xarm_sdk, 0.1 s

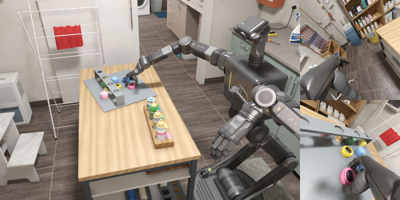R 539 -614 28, 0 0 -100, 81 -59 0, 52, tips 15 13 124, 24 79 125, 6 80 125, -10 40 65, -21 39 59. L 349 395 317, 0 0 -100, -97 -25 0, 96, tips 15 12 123, 21 -106 124, 4 -106 125, -13 -107 122, -28 -104 102. Base. Camera 738 960 950, -17 -81 -55, -98 22 -2
right.set_servo_cartesian([538.9, -614.4, 27.8, -180.0, -0.2, 54.0])
right.set_gripper_position(459)
right.move_thumb(15.4, 12.7, 124.2)
right.move_index(24.0, 79.0, 125.4)
right.move_middle(6.4, 80.2, 125.1)
right.move_ring(-9.9, 39.9, 65.2)
right.move_little(-21.3, 38.9, 58.6)
left.set_servo_cartesian([349.4, 395.3, 317.0, -179.9, 0.0, -75.8])
left.set_gripper_position(850)
left.move_thumb(15.1, 12.0, 123.1)
left.move_index(21.1, -105.7, 124.2)
left.move_middle(4.0, -106.2, 125.3)
left.move_ring(-12.5, -106.9, 121.5)
left.move_little(-28.1, -104.4, 102.2)
base.move(0.0, 0.0, 0.0)

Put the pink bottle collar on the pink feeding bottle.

right.set_servo_cartesian([539.2, -614.7, 35.8, -179.9, -0.2, 54.5])
right.set_gripper_position(318)
right.move_thumb(17.4, 43.7, 117.2)
right.move_index(22.0, 63.1, 122.4)
right.move_middle(5.4, 65.2, 121.2)
right.move_ring(-9.9, 39.9, 62.2)
right.move_little(-20.1, 38.8, 56.6)
left.set_servo_cartesian([349.2, 395.4, 317.1, -179.9, -0.1, -75.8])
base.move(0.0, 0.1, 0.0)
